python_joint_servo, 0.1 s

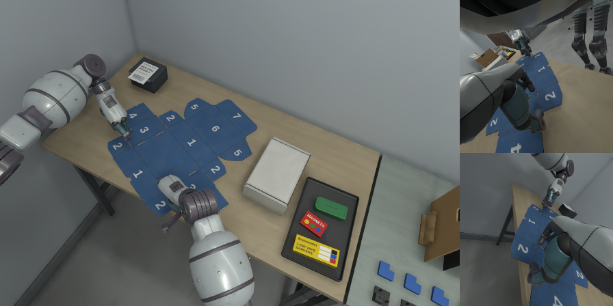R joints 40 25 -48 102 47 -58 -13, 605 64 34, 6 12 -99, 49 86 13, 33, tips 23 21 139, 24 95 140, 9 54 93. L joints 64 27 -25 36 77 -105 -115, 745 374 36, -4 -13 -99, 33 93 -14, 33, tips 24 -21 139, 24 -95 140, 8 -54 93. Torso joints 544. Base. Camera 284 -232 987, 52 18 -84, 45 -89 8
right.servo_j([0.705, 0.440, -0.831, 1.787, 0.826, -1.019, -0.222])
right.gripper.move(0.033)
right.move_thumb(0.023, 0.021, 0.139)
right.move_index(0.024, 0.095, 0.140)
right.move_middle(0.009, 0.054, 0.093)
left.servo_j([1.122, 0.476, -0.442, 0.623, 1.344, -1.828, -2.001])
left.gripper.move(0.033)
left.move_thumb(0.024, -0.021, 0.139)
left.move_index(0.024, -0.095, 0.140)
left.move_middle(0.008, -0.054, 0.093)
torso.move(0.544)
base.move(0.000, 0.000, 0.000)

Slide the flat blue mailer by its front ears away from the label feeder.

right.servo_j([0.702, 0.441, -0.831, 1.788, 0.824, -1.016, -0.222])
right.move_middle(0.009, 0.055, 0.093)
left.servo_j([1.120, 0.476, -0.443, 0.624, 1.340, -1.822, -2.003])
left.gripper.move(0.034)
left.move_index(0.024, -0.096, 0.140)
left.move_middle(0.008, -0.055, 0.093)
